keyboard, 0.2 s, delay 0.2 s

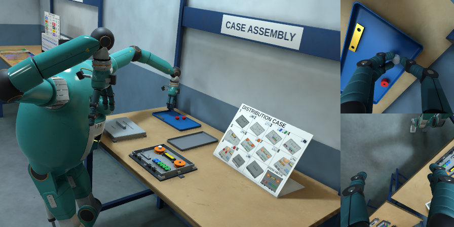R -186 398 1033, 1 100 0, 19 0 98, 126, tips 0 -75 146, 12 74 147, -12 74 147. L 80 727 2102, 1 100 1, 40 -1 91, 10, tips 0 14 145, 12 -13 146, -12 -13 146. Base. Camera 780, 3 34 94, 100 -9 0

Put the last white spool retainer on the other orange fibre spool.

L> d3 r6 s55 e2 x10
